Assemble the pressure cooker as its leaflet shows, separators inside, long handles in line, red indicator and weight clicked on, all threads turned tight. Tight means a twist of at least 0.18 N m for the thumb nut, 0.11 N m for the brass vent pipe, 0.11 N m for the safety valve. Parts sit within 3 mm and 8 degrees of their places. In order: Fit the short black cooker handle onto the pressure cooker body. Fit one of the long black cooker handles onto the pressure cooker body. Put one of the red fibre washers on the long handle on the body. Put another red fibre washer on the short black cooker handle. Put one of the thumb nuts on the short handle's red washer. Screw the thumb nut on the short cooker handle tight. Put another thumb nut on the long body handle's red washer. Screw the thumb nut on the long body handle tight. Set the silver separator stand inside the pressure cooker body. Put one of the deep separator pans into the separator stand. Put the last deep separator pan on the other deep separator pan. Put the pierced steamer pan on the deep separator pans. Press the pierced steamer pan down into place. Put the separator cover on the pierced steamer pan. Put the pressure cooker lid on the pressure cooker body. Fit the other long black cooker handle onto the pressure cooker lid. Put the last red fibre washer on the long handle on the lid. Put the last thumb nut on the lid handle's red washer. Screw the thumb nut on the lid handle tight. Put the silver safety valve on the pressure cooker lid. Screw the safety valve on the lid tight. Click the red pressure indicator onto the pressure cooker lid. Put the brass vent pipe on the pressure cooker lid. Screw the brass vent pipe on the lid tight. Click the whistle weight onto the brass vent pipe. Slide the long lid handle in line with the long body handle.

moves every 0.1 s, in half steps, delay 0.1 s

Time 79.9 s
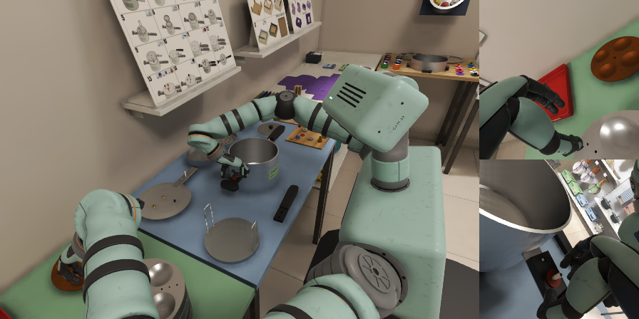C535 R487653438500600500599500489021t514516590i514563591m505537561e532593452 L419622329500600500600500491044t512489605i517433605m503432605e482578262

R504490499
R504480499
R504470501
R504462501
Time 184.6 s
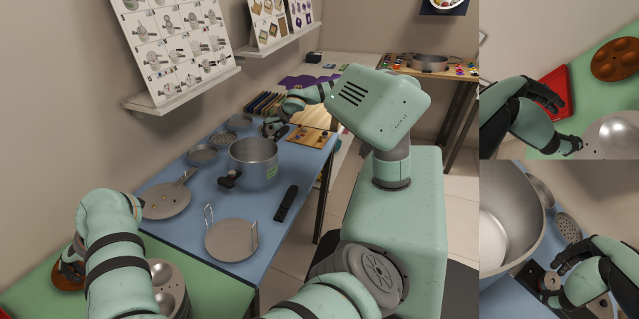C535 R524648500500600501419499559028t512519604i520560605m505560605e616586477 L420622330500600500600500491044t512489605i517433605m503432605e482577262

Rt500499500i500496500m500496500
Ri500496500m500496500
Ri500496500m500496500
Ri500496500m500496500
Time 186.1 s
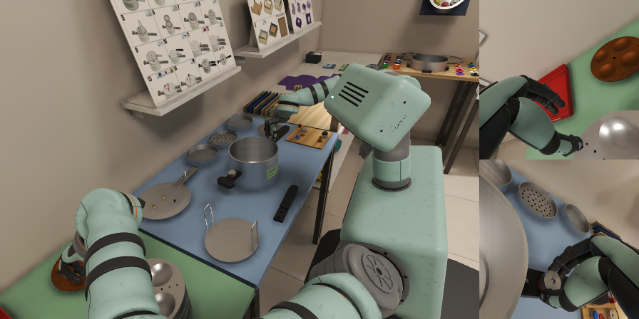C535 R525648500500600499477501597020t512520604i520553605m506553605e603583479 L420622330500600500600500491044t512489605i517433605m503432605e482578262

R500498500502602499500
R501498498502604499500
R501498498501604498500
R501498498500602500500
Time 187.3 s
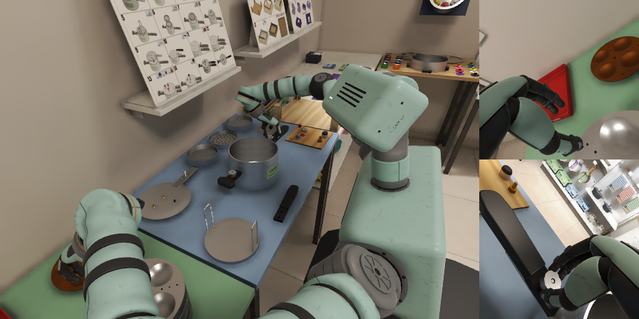C535 R525648500500600500587500451019t511521604i520553605m505553605e566589478 L419622330500600500600500491044t512489605i517433605m503432605e482578262

R502496499500520500500
hold
Rt504511498
Rt504509498m500496498
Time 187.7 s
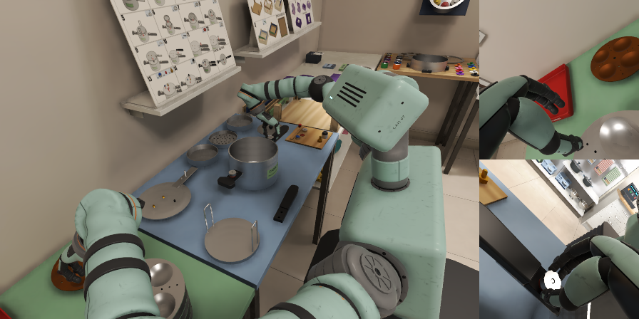C535 R525648500500600500582500443019t511521604i520553605m505553605e566590478 L419622330500600500600500491044t512489605i517433605m503432605e482578262

Rt504511497m500495498
R504496501
hold
hold
R504496499
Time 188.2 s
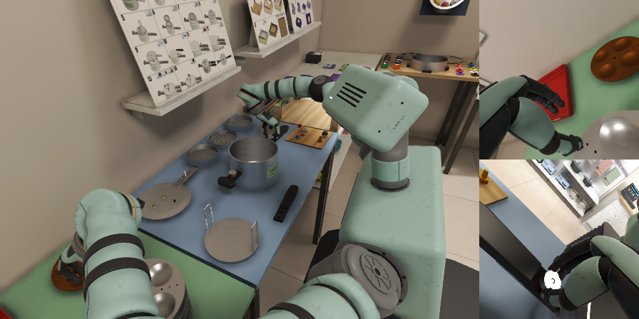C535 R525648500500600500583500444019t512521604i520553605m505553605e566590478 L419622330500600500600500491044t512489605i517433605m503432605e482578262

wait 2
Rt504517495i499491497m500492497
Rt504524492i498487496m500489495
R504498499500502500500t504525492m499488495
R504498499500512500500t505526491i498486496m499487495
R504498499500550500500
R502498499500588500500t505524492i498488496m500490496
R504498499500604500500t505526491i498487495m500488495
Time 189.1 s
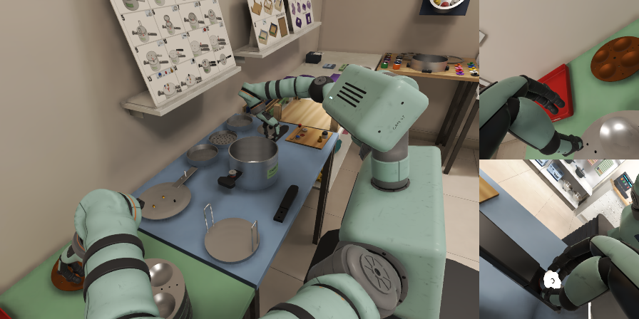C535 R525648500500600501565500424017t511522604i520552605m505551605e570594480 L419622329500600500600500491044t512489605i517433605m503432605e482578262

R506498500499608502500
R504498499498610501500t506526490
R504498501498612501500m499488494
R504498501500612500500
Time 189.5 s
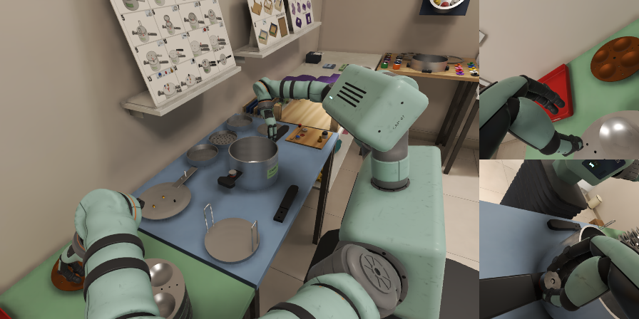C535 R525648500500600501489501401017t509522604i521551605m506552605e587601484 L420622330500600500600500491044t512489605i517433605m503432605e482578262

R502498499499604502500
R502496499497564503500t511525491m499486493
R502496499498524501500
Rt514525491i496487495
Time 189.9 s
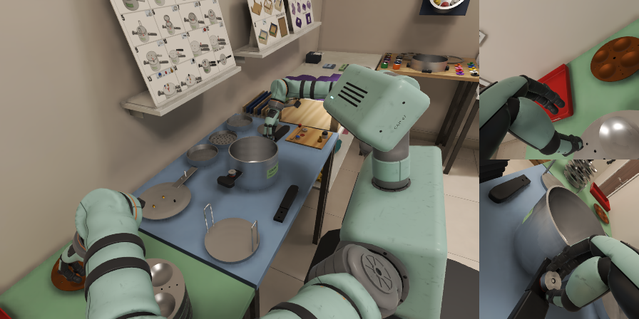C535 R525648500500600500435500424016t509523604i522551605m504553605e601601484 L420622330500600500600500491044t512489605i517433605m503432605e482578262

hold
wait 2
Rt506519494i497490497m501489496
Rt502507499i499497499m501496499
Rt500499500i500501500m500501500
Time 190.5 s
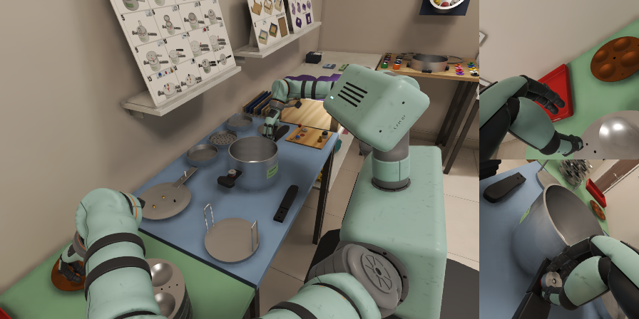C535 R525648500500600500434500425018t512522604i521551605m504553606e601601484 L420622330500600500600500491044t512489605i517433605m503432605e482578262

Rt500499500i500501500
Rt500499500i500502500m499502500
Rt500498500i500502500m500502500
Rt501495500i500507500m500506500
Ri500508500m501505500
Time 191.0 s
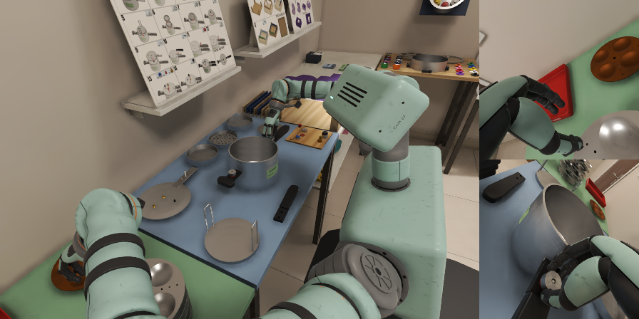C535 R525648500500600500434500425024t511519604i522555605m503556606e601601484 L420622330500600500600500491044t512489605i517433605m503432605e482578262

Rt501498500i499507500m501504500
R502496499t501501500i498503500m502502500
R502494499t501500500i499502500m501503500
R501490498t500498500i499503500m501504499
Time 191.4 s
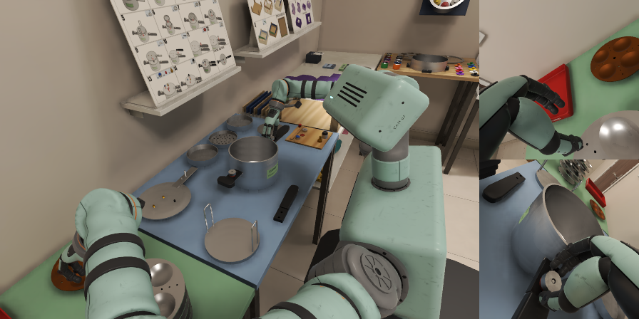C535 R525648500500600500434500425031t512517604i520561605m505561606e601601484 L420622330500600500600500491044t512489605i517433605m503432605e482578262

R501482498
R502472499t500498500
R502462499m500501500
R501458498
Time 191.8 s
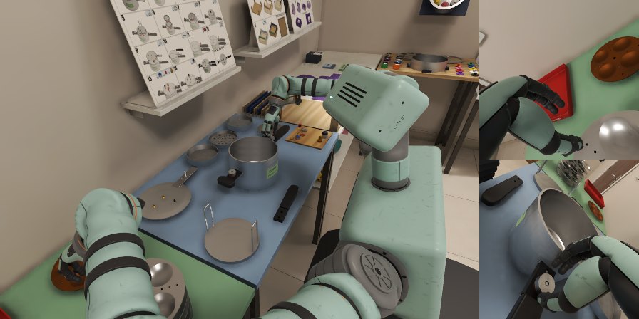C535 R525643500500600500434500425037t512515604i520564605m505564605e601599484 L420622330500600500600500491044t512489605i517433605m503432605e482578262

R501460498
R502476499
R502490499
hold
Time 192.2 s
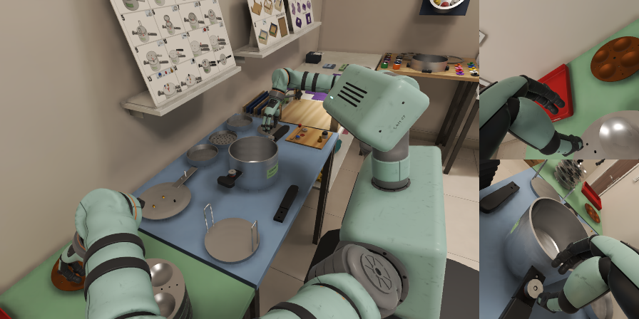C535 R525637500500600500434500425037t513515604i520564605m505564605e601598483 L420622330500600500600500491044t512489605i517433605m503432605e482578262

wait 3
R501498496
hold
R501498498
hold
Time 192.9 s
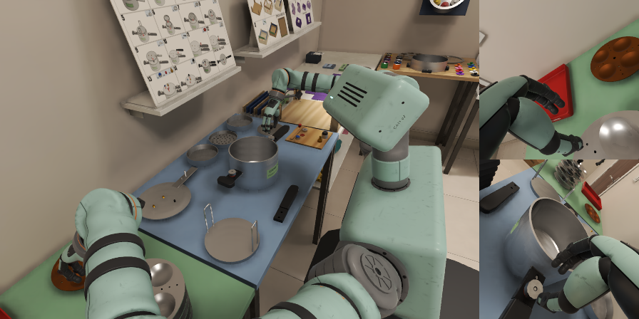C535 R525638500500600500434500425037t513515604i520564605m505564605e601598483 L420622330500600500600500491044t512489605i517433605m503432605e482578262

hold
Lt501500500i500499500
Lt514494500i501491500m500496501
Lt536475494i502476496m500483501
Lt545456481i504459486m500464497
Lt533442466i504458478m500449485
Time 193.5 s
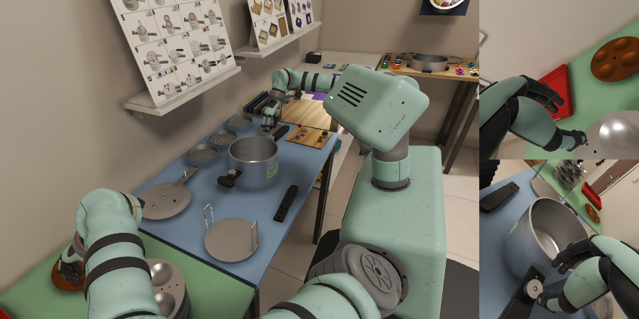C535 R525638500500600500434500425037t513515604i520564605m505564605e601598483 L420622330500600500600500491045t535478604i519418604m503423607e482578262

Lt506443461i503472483m501459484
Lt489460472m501477486
Lt489479485i501494495m500491492
Lt494496499i497506506m500501501
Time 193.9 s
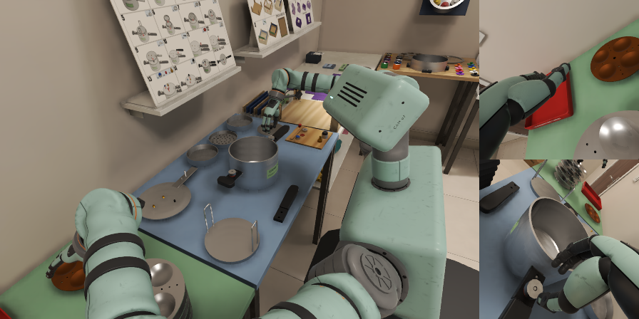C535 R525638500500600500434500425037t513515604i520564605m505564605e601598483 L420622330500600500600500491025t554418565i522383585m504377592e482578262

Lt496512508i492531520m499531514
Lt489525512i492559523m500573505
Lt479535507i495567514m501581475
Lt472538496i499551502m502557458
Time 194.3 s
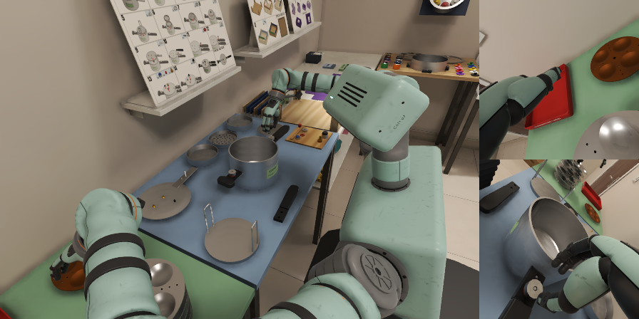C535 R525638500500600500434500425037t513515604i520564605m505564605e601598483 L420622330500600500600500491000t544429574i514420606m503424604e482578262

Lt480527494i501529496
Lt488515496i501511497
Lt494507498i501505499
Lt496503499
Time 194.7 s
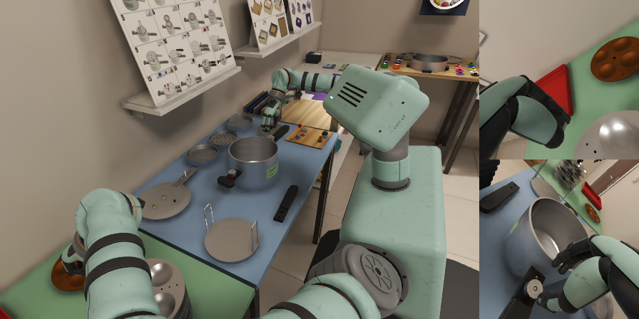C535 R525638500500600500434500425037t513515604i520564605m505564605e601598483 L420622330500600500600500491000t521460569i515459605m505463563e482578262

Rt513504501i501509500m500504501
Rt535523494i502527496m500520503 Lt499501499i500501500
Rt544541481i502546484m500540497
Rt533556467i501543480m499554485
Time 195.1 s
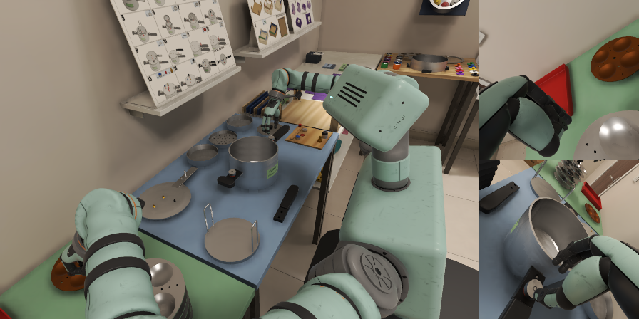C535 R525638500500600500434500425041t534524604i521580605m505575608e601598483 L420622330500600500600500491000t518462568i515460605m505463563e482578262

Rt503557460i500529483 Li500499500
Rt488540472i500512491
Rt490517487i500506494m499509492
Rt495502500i497495505m499499500
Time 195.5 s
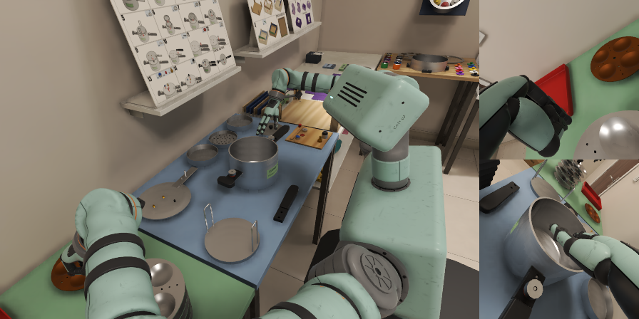C535 R525638500500600500434500425023t551584564i522617586m504623592e601598483 L420622330500600500600500491000t518463567i515461604m505463563e482578262

Rt498488508i492470519m499465514 Li499499501
Rt491476511i493440523m500425503
Rt480466507i496431514m501419473
Rt473462497i499452503m502445461
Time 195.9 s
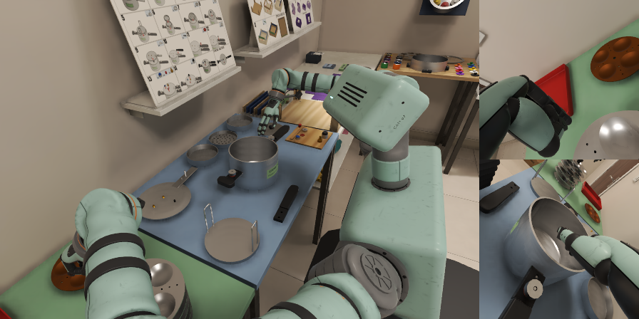C535 R525638500500600500434500425000t544571573i515580606m503573604e601598483 L420622330500600500600500491000t518463567i515461604m505463563e482578262

Ri501472496m501480469
Rt487484495i500490498
Rm500499495
R501496496500498500500t497497499i500498500m500500496 L502498499500498500500
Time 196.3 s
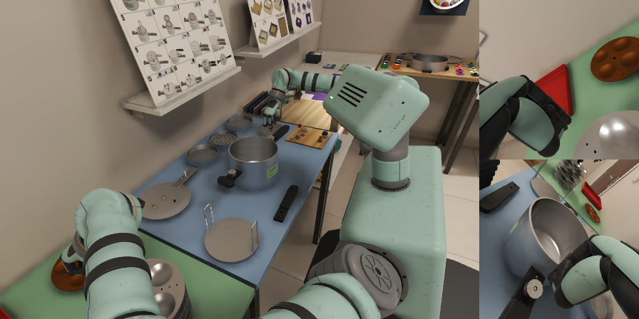C535 R525638500500600500434500425000t519539569i515542605m505536566e601598483 L420622330500600500600500491000t518463567i515460604m505463563e482578262

R500492492500490500500t498498499i499500500 L510498501500490500500
R498486483501478498500i500499500 L522498504498478501500
R496480470501458496500 L537496508494460500500
R493476457502442494500 L549498511492444500500
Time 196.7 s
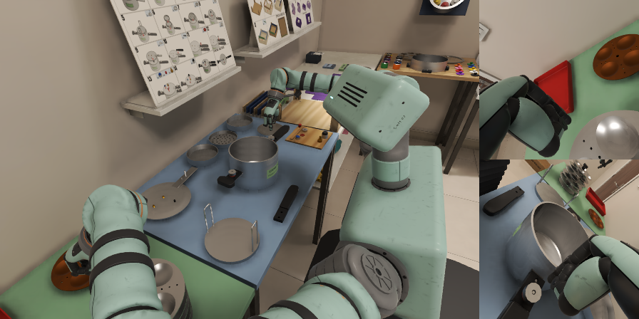C535 R524636498501600500444501417000t518538568i514541605m505537563e596598484 L423622330499600499600501504000t518463567i515460604m505463563e480576265

R491476450502434494500 L556500515490436497500
R488478445502428494500 L559500518488432497500
R489482441502428492500 L558500522489430495500
R490482439504428493500 L558502524489430493500
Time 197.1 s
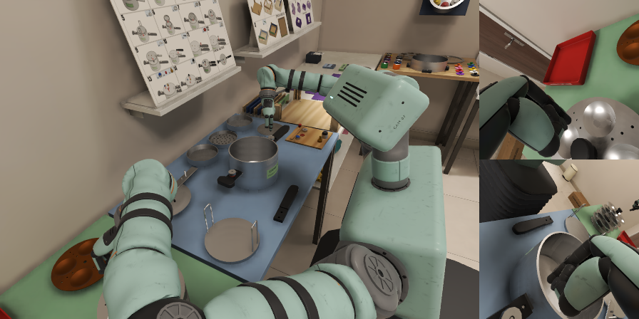C535 R522632485505600504500504400000t517537568i514541605m505537563e584595483 L436622335504600491583501556000t518463567i515460604m505463563e476568280

R490484439505428495500 L558504524491430493500
R492486440505428495500 L555504528492430492500
R492486440505430495500 L552504531492430490500
R492488440507430498500 L551506533495430488500
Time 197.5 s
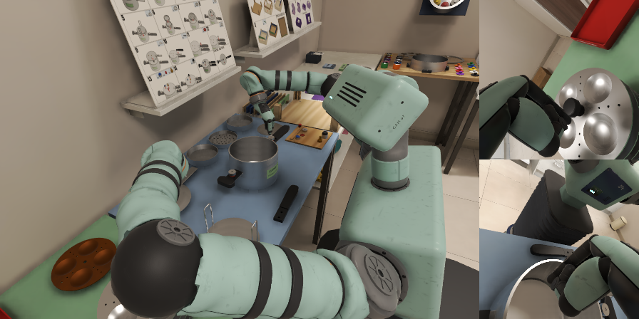C535 R519629473504599511552508415000t517537568i514541605m505537563e574588480 L448624341515598490543502590000t518463567i515460604m505463563e473564297

R492488440507428498500 L548508536497430489500e489506561
R492488440507430498500e459452468 L546506537499430489500e492506552
R492490440506430500500e463450467 L541506540501430488500e486518542
R494492440506430502500e467460468 L538508544501430488500e483526531
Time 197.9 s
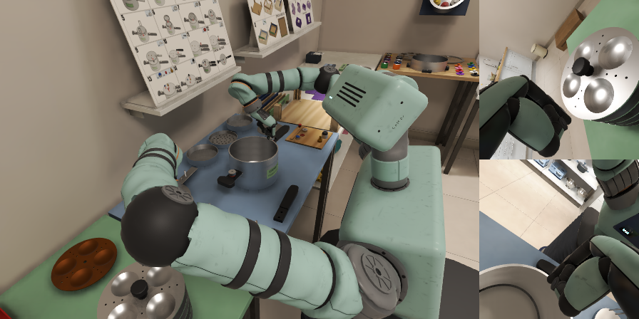C535 R517627462498598517586510450000t517537568i514541605m505537563e566578473 L457626349524597498498503600000t518463567i515460604m505463563e471566308

R493492442505430504500 L533510546503430488500e474544518
R493492444505430504500 L530510550505430489500e468558502
R493492442505430504500 L525508553507428489500e469562491
R493492442505430505500 L521508551507428489500
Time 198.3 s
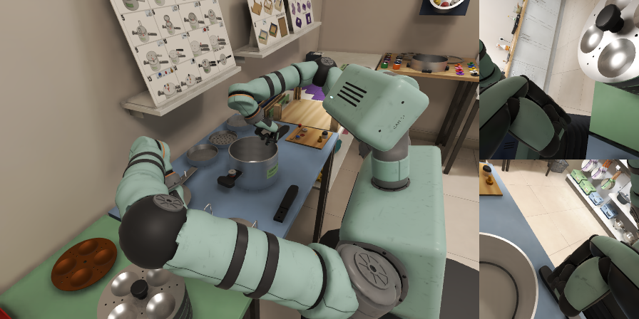C535 R515626449487597518599513503000t517537568i514541605m505537563e561571467 L464628361528595514447503585000t518463567i515460604m505463563e465576309

R493494442505430505500 L519508553509430490500
R493494444503430505500 L516506556511430491500
R492494446500432506500 L511504559512428493500
R494496446500432506500 L507504558514428495500
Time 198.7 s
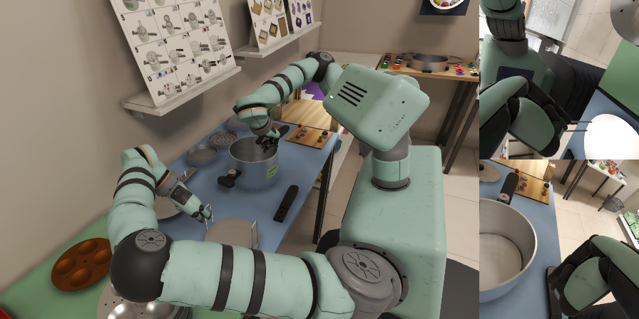C535 R512625436475596510583516554000t517537568i514541605m505537563e558566462 L467630374522592533412504547000t518463567i515460604m505463563e461587304

R494496446500430506500 L504502559514428495500
R492496446500430508500 L502502561513428497500
R492498448498430508500 L498500560515428500500
R492498448496430507500 L496498559515430500500
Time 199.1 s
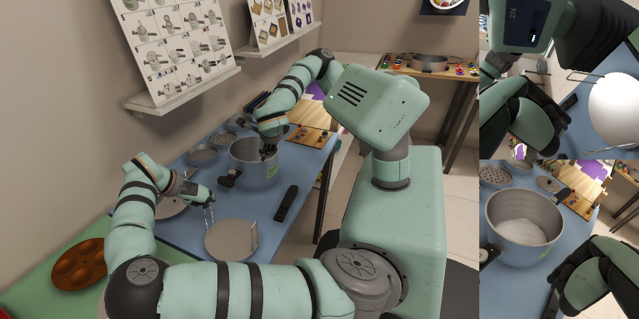C535 R510625424468595495542519589000t517537568i514541605m505537563e557564460 L467632387501589546400504495000t518463567i515460604m505463563e461591298

R492498448496430507500e497516510 L495498557514434502500
R489500449495430505500e496524515 L496498551513440504500
R489500449493430504500e498526516 L496496536510456503500
R489500449492432506500 L498494522508472502500
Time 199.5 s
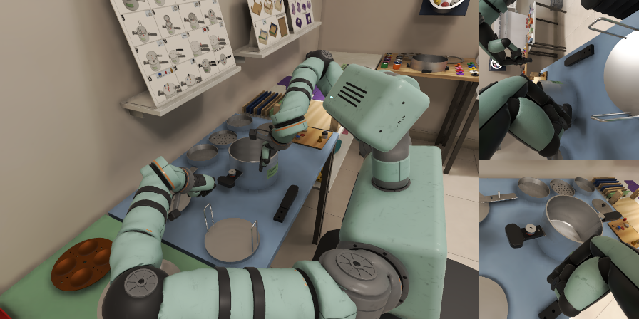C535 R507625411472593476489522597000t517537568i514541605m505537563e556567462 L465632399478585548413505451000t518463567i515460604m505463563e461589297

R488502447493432504500 L499496510506486502500
R488502447493430504500
R486504446491430504500
R486506446491430502500 L502496501
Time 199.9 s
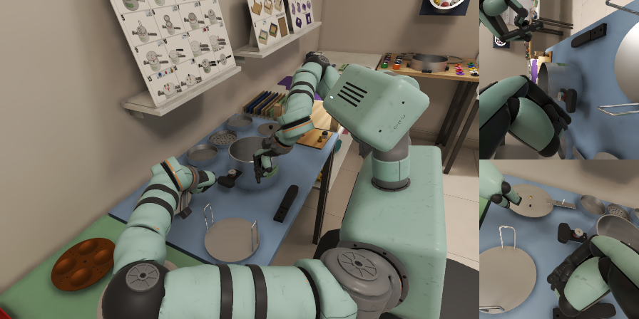C535 R505626399487591461440524576000t517537568i514541605m505537563e555573465 L464632401473583548417505444000t518463567i515460604m505463563e462588297

R485508448492430500500
R485510448490432499500
R487514451490436497500
R489516458492442498500
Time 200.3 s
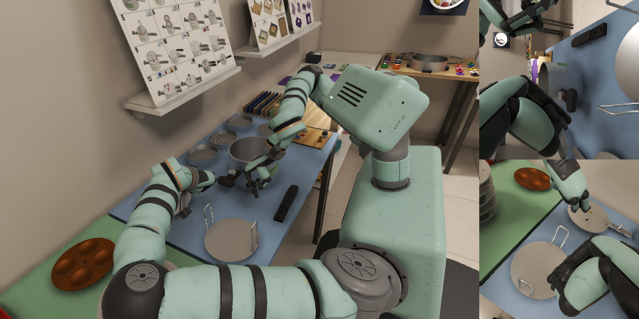C535 R502629386511589455410528534000t517537568i514541605m505537563e549581465 L464632401473583548417506444000t518463567i515460604m505463563e462588297

R491514471494458498500
R497510482496474499500
hold
R502500499498498499500
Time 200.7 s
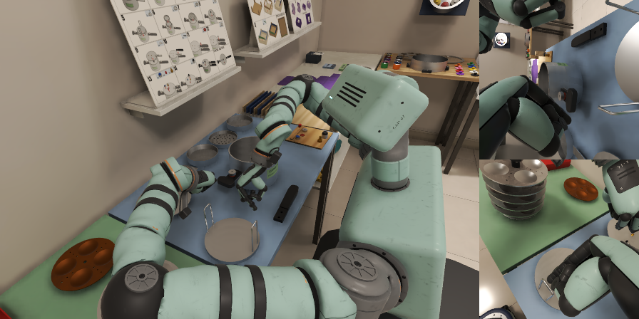C535 R501632381524587458405530507000t517537568i514541605m505537563e546585465 L464632401473583548417506444000t518463567i515460604m505463563e462588297

hold
hold
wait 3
R501498502
hold
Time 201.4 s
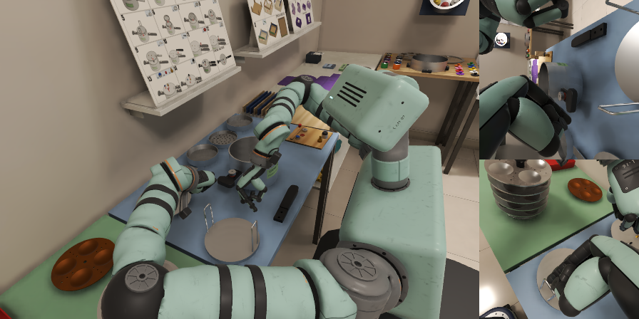C535 R501632381525587457405530506000t517537568i514541605m505537563e546586465 L464632401473583548417506444000t518463567i515460604m505463563e462588297

hold
hold
R495510505 L516514494
R485526510 L525530490
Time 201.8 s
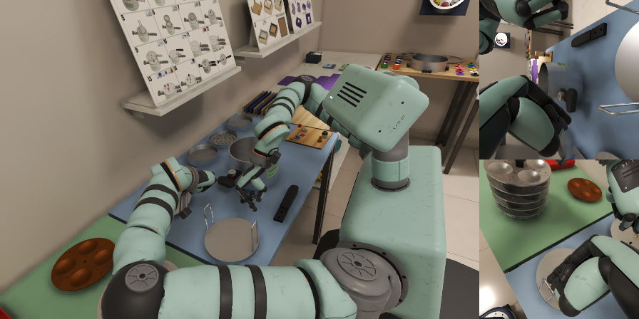C535 R500633381525587457405530506000t517537568i514541605m505537563e546586465 L465633401473583548417506444000t518463567i515460604m505463563e462588296

R485534510 L524536490
R490536508499500502500 L519536493
R495538505 L512538495498500499500
R498536501 L507538498
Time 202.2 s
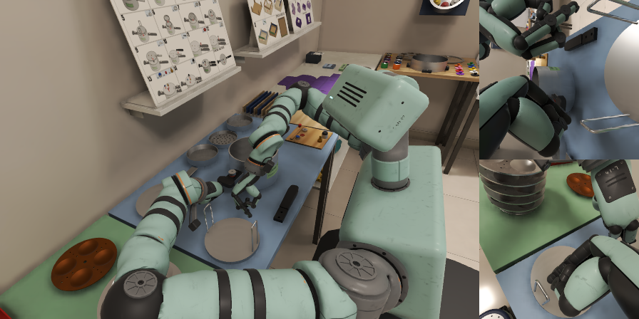C535 R497642383524587457405529506000t517537568i514541605m505537563e545592466 L469642399473584548417505444000t518463567i515460604m505463563e461591296

R502534501 L504532499
R504528499 L500528500
R509522496 L495522503
R512516493 L493516504
